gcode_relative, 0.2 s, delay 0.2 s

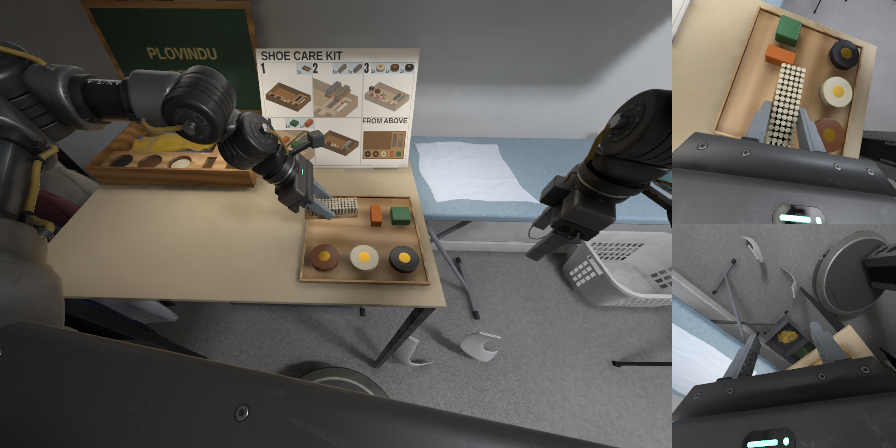R 431 -300 1021, 0 0 -100, -91 41 0, 70. L 474 93 980, 14 -59 -79, -97 -24 0, 35. Base. Head 10 52. Camera 124 12 1376, 61 11 -79, 18 -98 0

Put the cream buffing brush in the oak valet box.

T2 G91 G1 X9.5 Y32.5 Z3.3 A0.4 B0.0 C8.4 S25.9
